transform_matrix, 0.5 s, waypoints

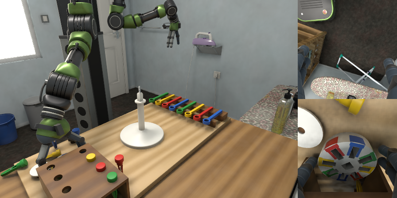R 249 -615 42, 25 -6 -97, 25 97 0, 108, tips 0 -64 146, 12 61 147, -12 62 146. L 330 381 260, 0 0 -100, 17 99 0, 126, tips 0 75 145, 12 -74 147, -12 -74 147. Base. Camera 655 -944 449, -34 85 -41, 93 36 -3
right matrix: -0.935 0.251 0.250 0.249 0.243 0.968 -0.062 -0.615 -0.258 0.003 -0.966 0.042; gripper: 0.108; thumb: 0.000 -0.064 0.146; index: 0.012 0.061 0.147; middle: -0.012 0.062 0.146
left matrix: -0.986 0.167 0.003 0.330 0.167 0.986 -0.002 0.381 -0.003 -0.001 -1.000 0.260; gripper: 0.126; thumb: 0.000 0.075 0.145; index: 0.012 -0.074 0.147; middle: -0.012 -0.074 0.147
base: 0.000 0.000 0.000

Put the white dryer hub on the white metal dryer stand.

right matrix: -0.935 0.251 0.251 0.249 0.243 0.968 -0.063 -0.615 -0.259 0.002 -0.966 0.042; gripper: 0.076; thumb: 0.000 -0.044 0.145; index: 0.012 0.045 0.147; middle: -0.012 0.044 0.146
left matrix: -0.986 0.167 0.004 0.329 0.167 0.986 -0.002 0.382 -0.004 -0.001 -1.000 0.260
